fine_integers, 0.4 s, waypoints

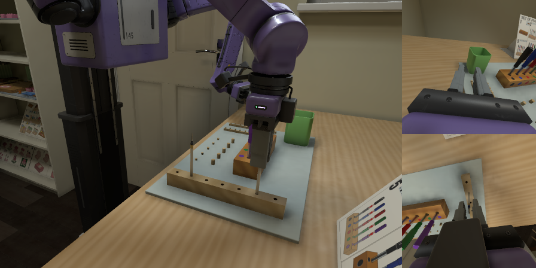R 569 -270 120, 0 0 -100, -4 -100 0, 19. L 498 208 109, 93 -31 -20, -32 -95 0, 24. Base. Camera 630 -701 333, -36 86 -37, 92 39 2
56907,-27006,12017,-31373,633,-7,1900,49790,20754,10920,22631,-3716,18403,2370,0,0,0

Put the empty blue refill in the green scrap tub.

56924,-27013,12030,-31448,634,64,0,49787,20767,10913,22629,-3716,18404,2370,0,3,1
